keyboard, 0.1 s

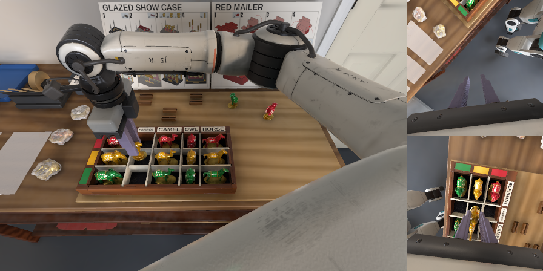R -181 413 280, 0 100 0, -2 0 100, 23. L -455 276 -2, 0 100 0, 80 0 -60, 32. Base. Head -25 53. Camera 517, 0 80 61, 100 0 0

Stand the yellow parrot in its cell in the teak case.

R> f4 s1 x23
